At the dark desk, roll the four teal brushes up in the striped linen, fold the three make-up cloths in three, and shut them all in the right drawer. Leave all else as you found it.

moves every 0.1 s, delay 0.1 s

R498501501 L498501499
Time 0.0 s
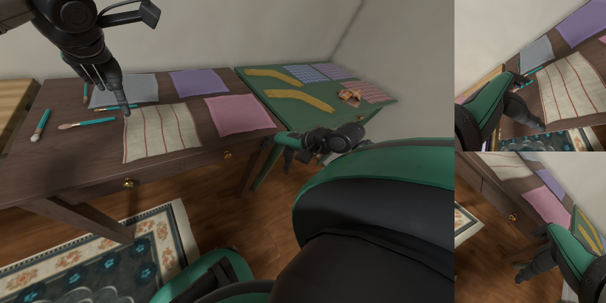C551 R554599325500600501445499583096t515488623i521606624m504606625r487607622l472604602e609558236 L442558329499600500558500418096t515512623i521394624m504394625r487393622l472396602e401535242 E464539

R495501500 E510498
L498502501 E535493
E569487
E601481
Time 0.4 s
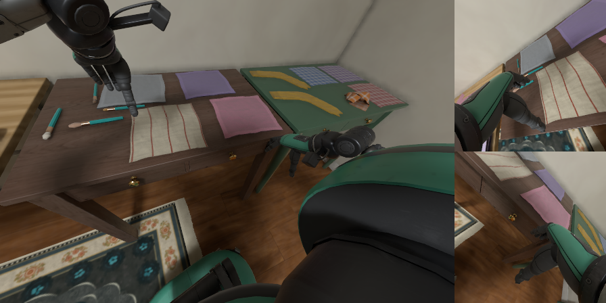C551 R559599321500600501450499586096t515488623i521606624m504606625r487607622l472604602e609558228 L448558332499600500552500415096t515512623i521394624m504394625r487393622l472396602e402535248 E468539

E618478
E617478
E595482
E560488
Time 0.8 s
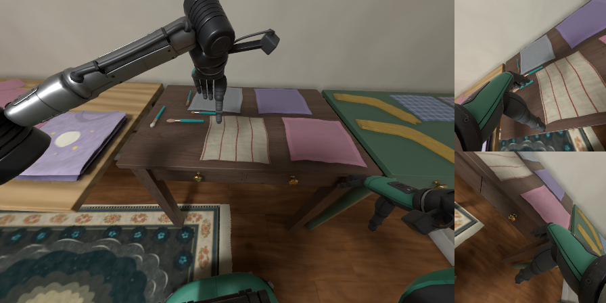C548 R595600285501600501492499600096t515488623i521606624m504606625r487607622l472604602e600559180 L499559343499600500511500401096t515512623i521394624m504394625r487393622l472396602e421536287 E494534

hold
hold
hold
hold
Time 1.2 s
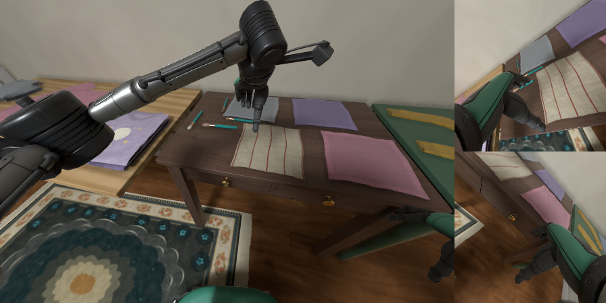C546 R602601270501600501506499600096t515488623i521606624m504606625r487607622l472604602e592560166 L517560342499600501496500400096t515512623i521394624m504394625r487393622l472396602e431537298 E503532

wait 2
R500498507t500503501i500497501m500497500r500497500l500498501e494509500 L491504500t500497501i500503501m500503500r500503500l500502501
R503494512t500508501i500492501m500491500r500491500l500494503e498516507 L482506498t500492501i500508501m500509500r500509500l500506503
R506489518t500512501i500489501m500488500r500488500l500492504e506514513 L472509496t500488501i500511501m500512500r500512500l500508504
R507487522t500512500i500488500m500488500r500488500 L465511495t500488500i500512500m500512500r500512500
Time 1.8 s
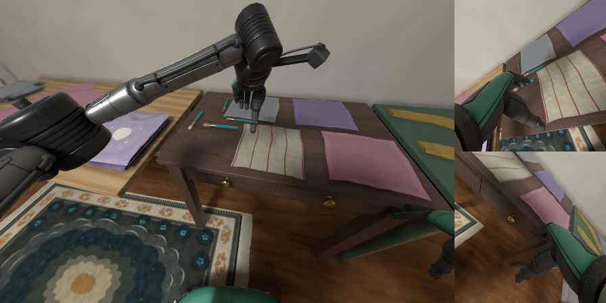C546 R603600272501600501506499600096t515491624i521602625m504603625r488603622l472602604e593563168 L514560341499600501496501400096t515509624i521398625m504397625r488397622l472398604e428538298 E503532

R505484526499498500500t500511500i500489500m500488500r500488500l500495502 L460512494t500489500i500511500m500512500r500512500l500504502
R502483527499496500500t500512500i500489500m500488500r500488500l501493503 L457514493t500488500i500511500m500512500r500512500l501507503
R499482528500493499500t500514500i500488500m500488500r500488500l501489503 L455514493t500486500i500512500m500512500r500512500l501512503
R497482528500492499500t500512500i500489500m500488500r500488500l500485502 L455514493t500488500i500511500m500512500r500512500l500516502e473501488
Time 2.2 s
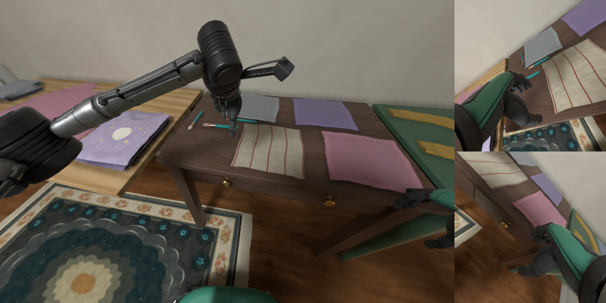C546 R605593281500600500503500600066t515506624i521587626m504587625r488587622l472594607e603562178 L499564338499600501496501400066t515494624i521413626m504413625r488413622l472405607e414542294 E503532

R494482528500491500500t500511500i500489500m500489500r500490500l500487500 L455514492t500489500i500511500m500511500r500510500l500513500
R491482528500491500500t500508499i500496499m500497499r500495500l500492499 L455513492t500492499i500504499m500502499r500505500l500507500
R488483528500491500500t500498500i500498500m500499500l500501500 L455515492t500502500i500502500m500501500l500500499
R486482528499491500500t500501500i500499500m500498500r500499500l500498500 L456514493499500499500t500499500i500502500m500502500r500502500l500503500
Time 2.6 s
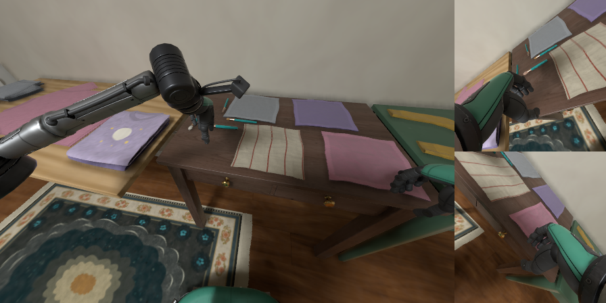C546 R604586291501600500491500600039t515520624i521574625m504574625r488574622l473577609e612558191 L481569334499600501496501400039t515480624i521426625m504426625r488426622l473423609e397545284 E503532

R483482527499491500500t501510498i500493499m500496499 L456514493t501490498i500507499m500504499
R480483527500491500500t500501500i500498500m500499500l500498500 L456513493t500499500i500502500m500501500
R479485525501492500500t500506499i500496500m500498500r500499500l500499500 L459513494t500494499i500503500m500502500e480493478
R480487522500493500500t499496501i500503501m500500501l500499500 L465512495t499504501i500497501m500500501
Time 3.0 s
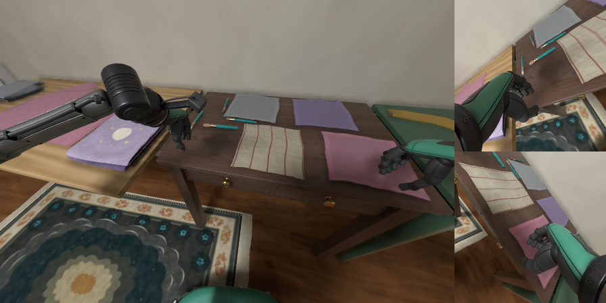C546 R598579302501600499478501598030t516526623i521570625m504572624r488573622l473576609e619550204 L464574330500600500496500400031t516474623i521430625m504428624r488427622l473425609e382546270 E503532

R483490517500495500500i500502500 L473509496
R487493513500497500500 L482507497
R493497507500498500500 L490505499
hold
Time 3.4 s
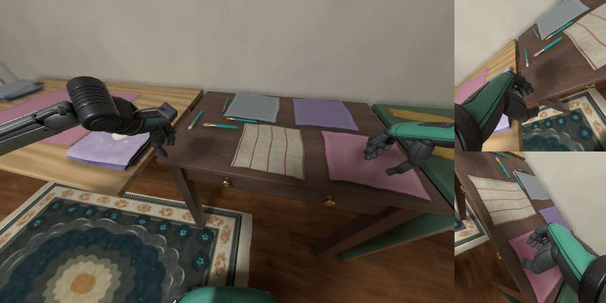C546 R591574308501600500471501596035t515522624i521572625m504572625r488573622l472575609e622543212 L453577327500600500496500400035t515478624i521428626m504428625r488427622l473425609e375543259 E503532

R498501502
hold
hold
hold
R499501503
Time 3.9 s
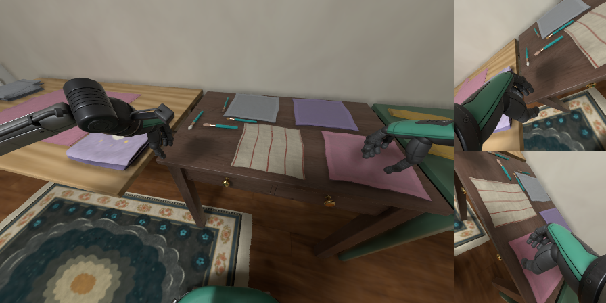C546 R591574308500600500470500595035t515522624i521572625m504572625r488573622l472575609e622543213 L452577327500600500496500400036t515478624i521428626m504428625r488427622l473425609e375543259 E503532

R498502504 L498504503
L498505503
R498501504
hold
hold
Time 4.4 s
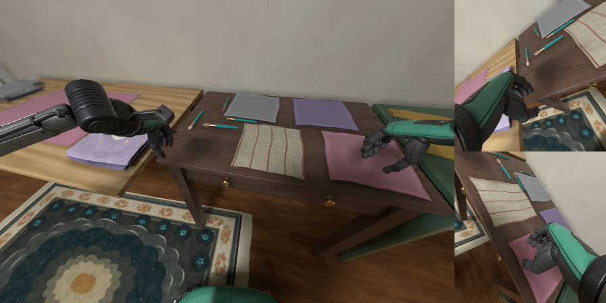C546 R590574309500600500470500595035t515522624i521572625m504572625r488573622l472575609e622543213 L451578328500600500496500400036t515478624i521428626m504428625r488427622l473425609e375543259 E503532

hold
B502500499
B506498497
B512496495
B519494493
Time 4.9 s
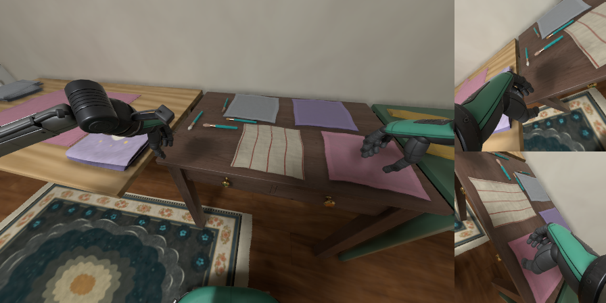C546 R590574309501600500470500595035t515522624i521572625m504572625r488573622l472575609e623543214 L452578328500600500496500400036t515478624i521428626m504428625r488427622l473425609e375543259 E503532

B526493490
B531491487
L499503503 B535490485
B539489484
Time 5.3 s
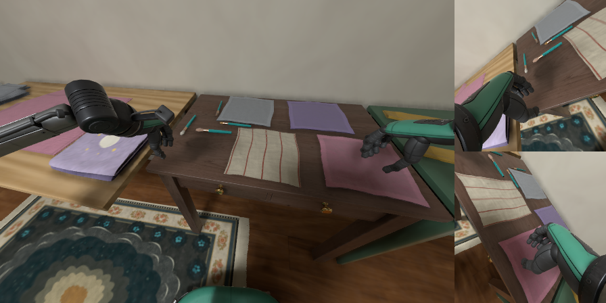C546 R590574309500600500470500595035t515522624i521572625m504572625r488573622l472575609e622542214 L452578328500600500496500400036t515478624i521428626m504428625r488427622l473425609e375543259 E503532

B542488483
B544486482
B545486481
B546486481
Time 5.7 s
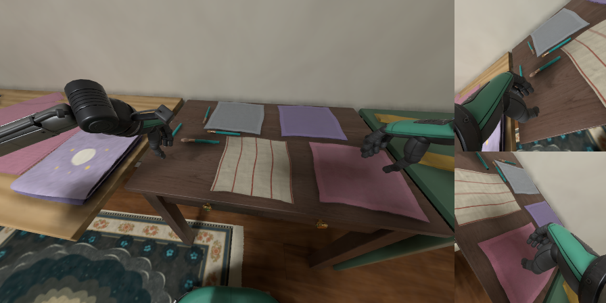C546 R590574309500600500470500595035t515522624i521572625m504572625r488573622l472575609e623542214 L452578328500600500496500400036t515478624i521428626m504428625r488427622l473425609e375543259 E503532

B545487481
B542488482
B539489483
B536489485
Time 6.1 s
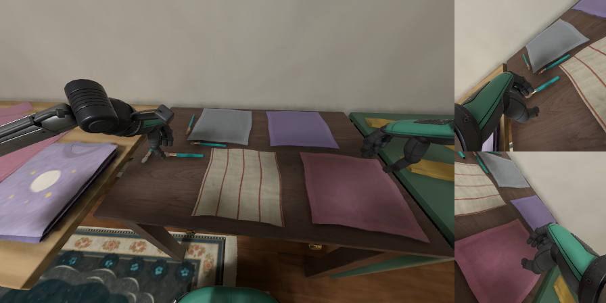C546 R590574309500600500470501595035t515522624i521572625m504572625r488573622l472575609e622542213 L451578328500600500496500400036t515478624i521428626m504428625r488427622l473425609e374543258 E503532

B532490487
B526492489
B520495492
B514496494
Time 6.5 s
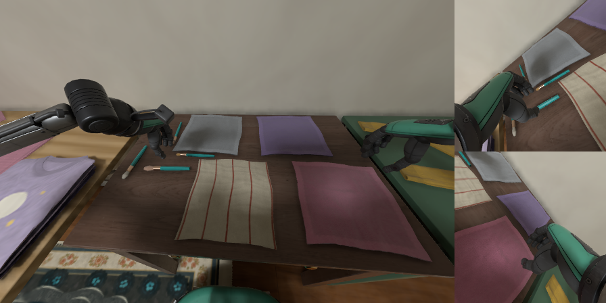C546 R590574309500600499470501595035t515522624i521572625m504572625r488573622l472575609e622542213 L451578327500600500496500400036t515478624i521428626m504428625r488427622l473425609e374543258 E503532

B507498497
hold
hold
hold
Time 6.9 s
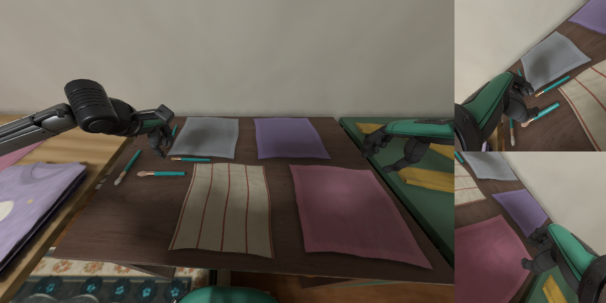C546 R590574309500600500470501595035t515522624i521572625m504572625r488573622l472575609e622542213 L451578328500600500496500400036t515478624i521428626m504428625r488427622l473425609e374543258 E503532

hold
hold
hold
hold
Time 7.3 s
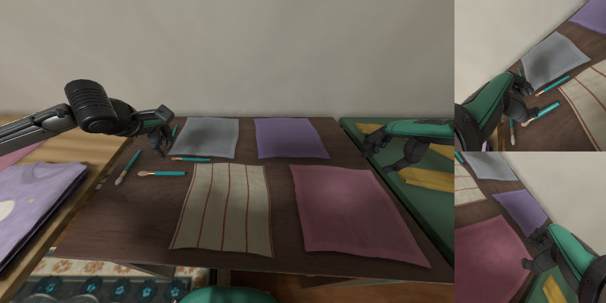C546 R590574309500600500470500595035t515522624i521572625m504572625r488573622l472575609e622542213 L451578328500600500496500400036t515478624i521428626m504428625r488427622l473425609e375543258 E503532

R498501501 L496502501500500500500
L493506500
L490512499
L488519498
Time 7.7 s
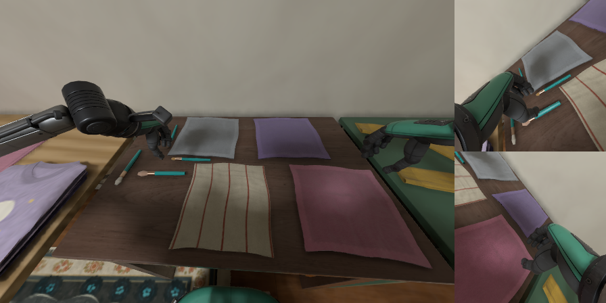C546 R590574309500600500470500595035t515522624i521572625m504572625r488573622l472575609e622543213 L450578327500600501496500400036t515478624i521428626m504428625r488427622l473425609e374543258 E503532

L485524497500499500500
L485528498
L487530499
L491529500499499499500
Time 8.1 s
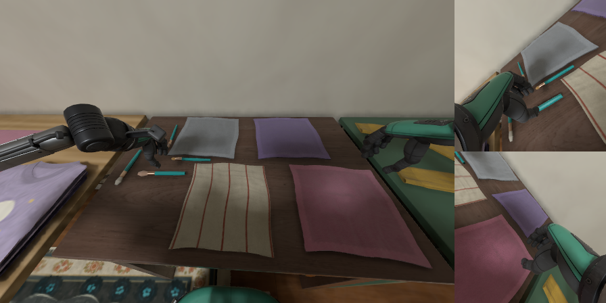C546 R590574309500600500470500595035t515522624i521572625m504572625r488573622l472575609e622543213 L445587326500600501497501400036t515478624i521428626m504428625r488427622l473425609e371543252 E503532

L494526500
L497521501
L498516501
L499510501
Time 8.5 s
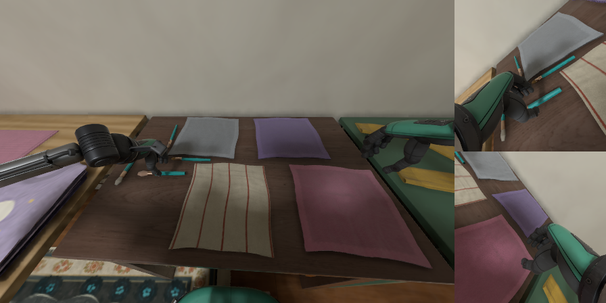C546 R590574309500600500470500595035t515522624i521572625m504572625r488573622l472575609e622543213 L443596325500600500498500400036t515478624i521428626m504428625r488427622l473425609e371544250 E503532

hold
hold
hold
L499505502
L499509502
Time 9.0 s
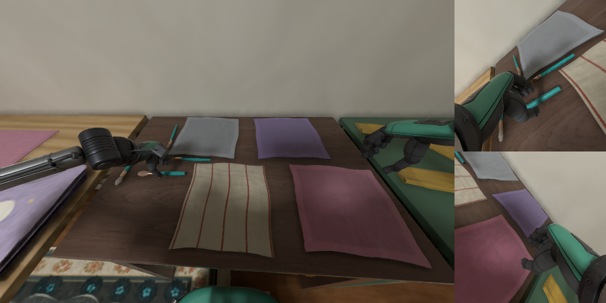C546 R590574309500600500470500595035t515522624i521572625m504572625r488573622l472575609e622543213 L443598325500600500498500400036t515478624i521428626m504428625r488427622l473425609e371544250 E503532

L500512502
L500512501
L500511501
L499511501
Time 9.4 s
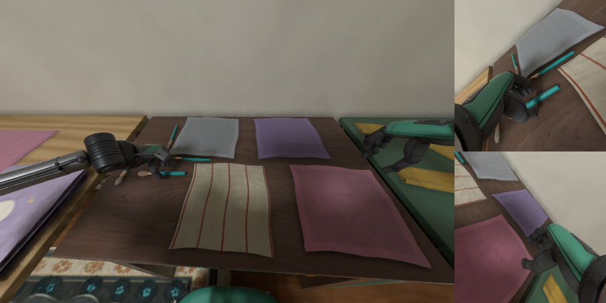C546 R590574309500600500470500595035t515522624i521572625m504572625r488573622l472575609e622543213 L443601325500600501498501400036t515478624i521428626m504428625r488427622l473425609e371545250 E503532

L499508502
hold
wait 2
Lt500495500i500506500m500505500r500505500l500505500
hold
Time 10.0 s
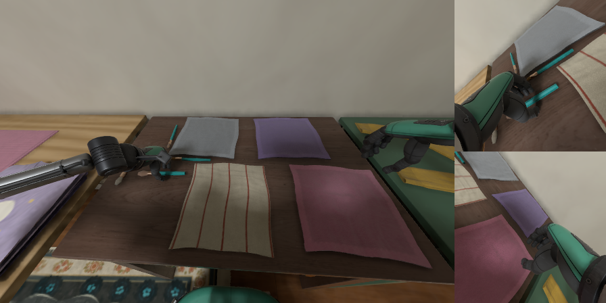C546 R590574309500600500470500595035t515522624i521572625m504572625r488573622l472575609e622543213 L443603326500600500498500400036t515478624i521428626m504428625r488427622l473425609e371546250 E503532

Li500506500m500505500r500505500l500505500
Lt500496500i500506500m500505500r500505500l500505500
Lt500496500i500506500m500505500r500505500l500505500
Lt500496500i500506500m500505500r500505500l500505500
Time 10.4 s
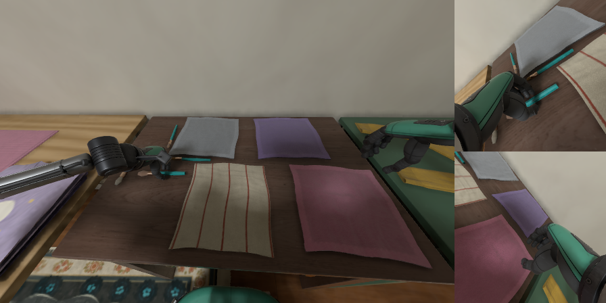C546 R590574309500600500470500595035t515522624i521572625m504572625r488573622l472575609e622543213 L443603326500600500498500400024t515473624i521435626m504434625r488434622l472432609e371546250 E503532

Lt500496500i500507500m500505500r500505500l500505500
Lt500496500i500506500m500505500r500505500l500505500
Lt500496500i500507500m500505500r500505500l500505500
Lt500501500i500502499m500505500r500505500l500505500
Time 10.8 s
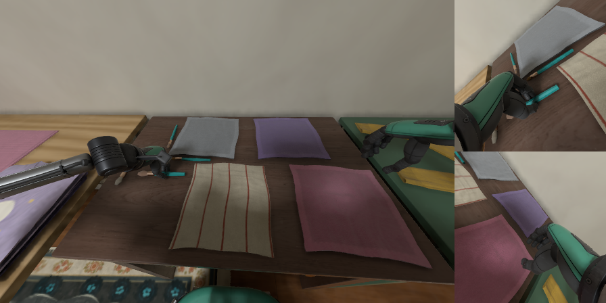C546 R590574309500600500470500595035t515522624i521572625m504572625r488573622l472575609e622543213 L443603326500600500498500400013t515469624i521442626m504440626r488440622l472438609e371546250 E503532

Lt500498500i500503499m500501500r500506500l500506500
Lt500493498i500505498m500501499r500507500l500507500
Lt501487497i500507498r500505500
Lt501485495i499508497m500503498r500503499
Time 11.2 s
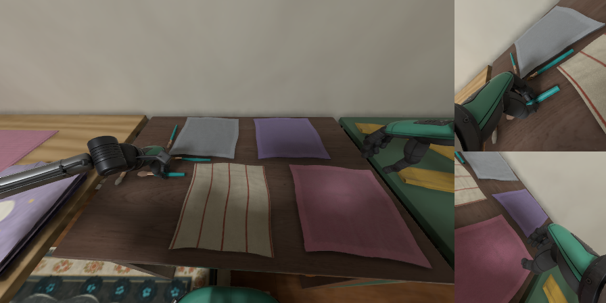C546 R590574309500600500470500595035t515522624i521572625m504572625r488573622l472575609e622543213 L443603326500600501498501400012t515470625i521444626m504443626r487446622l472445609e371546250 E503532

Lr500504498
Lt501489497i499506498m500501499
Lt501491498r501503499
hold
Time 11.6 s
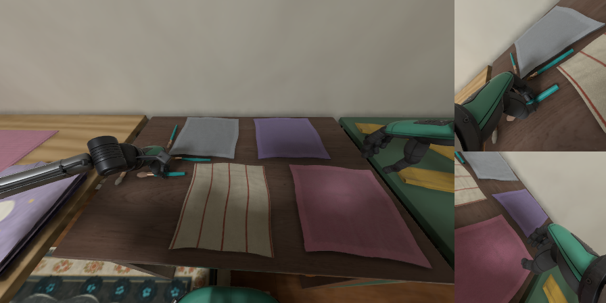C546 R590574309500600500470500595035t515522624i521572625m504572625r488573622l472575609e622543213 L443603326500600500498501400011t515469625i521444626m504443624r487447622l472448609e371546250 E503532

hold
L500500501
L500496501
L499493502
L498492501t499495499
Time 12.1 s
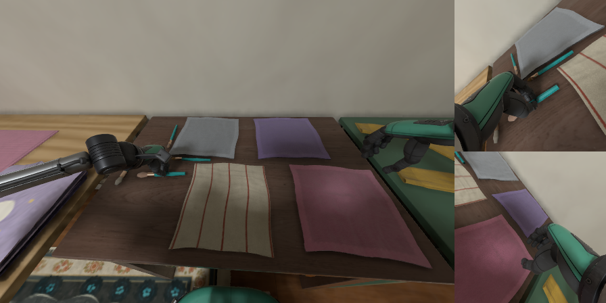C546 R590574309500600500470500595035t515522624i521572625m504572625r488573622l472575609e622543213 L443601326500600501498501400002t516463623i521448625m504444624r488449622l472448609e371546250 E503532

L499492501t500497499i500503499m500501500l500499500
L499492501t500496499
L499493501t500499501i500501501m500503501
L499493502
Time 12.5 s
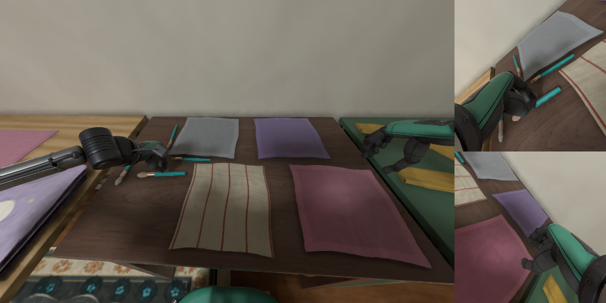C546 R590574309500600500470500595035t515522624i521572625m504572625r488573622l472575609e622543213 L443597325500600500498500400000t515460623i521449625m504445624r488450621l472447609e371545250 E503532

Lt500499501m500503501
Lt500496500m500503500
L499502501t500499500m499500500
Lt500494498i500504498m500501499
Lm500501499
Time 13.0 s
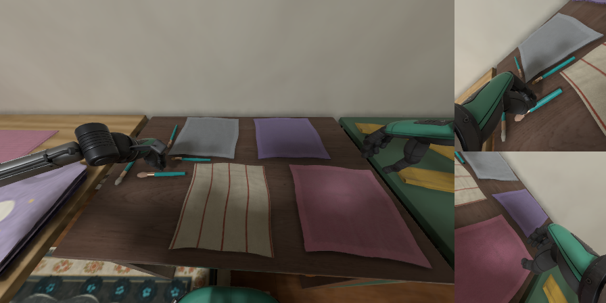C546 R590574309500600500470500595035t515522624i521572625m504572625r488573622l472575609e622543213 L443595326500600500498500400000t515460625i521449626m504448625r488450621l472447609e371544250 E503532

Lt500496499i500503499
R498501501 L497501501500500500500t501498500i500501500
Lt500508502i500488503m501504496r500502498l501500500
R498501502 L498502501t500525504i501470504m502512478r502512485l505508494
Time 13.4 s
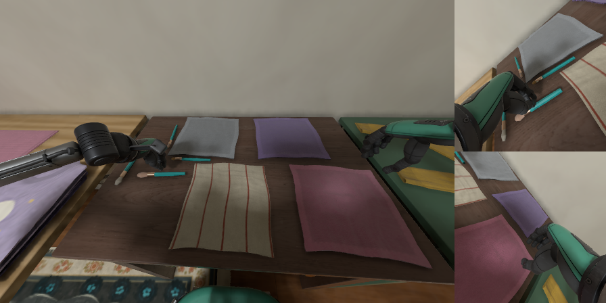C546 R590574309500600500470500595035t515522624i521572625m504572625r488573622l472575609e622543213 L443595325500600501498501400000t515459624i521449626m504449624r488450621l472447609e371544249 E503532

Lt500545501i497459501m502511460r503516464l510517477
Lt501535499i495464497m501502458r502509454l507515460
Lt501526496i495473494r500498466l502505460
Lt500516496i496484495m500496490r499495484l499498476
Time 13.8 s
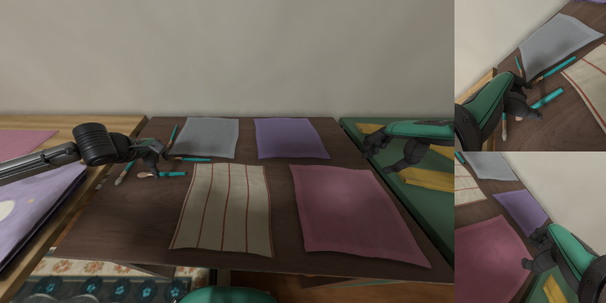C546 R590574309500600500470500595035t515522624i521572625m504572625r488573622l472575609e622543213 L442595325500600501498501400046t515497627i519410628m506461585r491466585l481464586e371544249 E503532

Li498490497m500498497r500498495
Lr500500498l500500498
Lt500496501i500501500r500498497l500499497
L499503502t500489501i500509501
